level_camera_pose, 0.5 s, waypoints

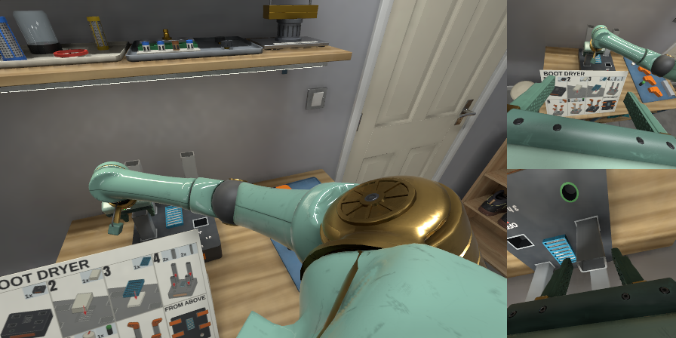R -344 524 485, -12 92 38, -95 0 -31, 62. L -333 197 74, -2 57 82, 100 -3 4, 110. Base. Head -58 36. Camera 703, 0 59 81, 100 0 0
R414631371488592538405500469062 L417549268498557582600497504110 B500500500 E500500

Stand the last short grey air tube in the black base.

R430621361477597505404478486056
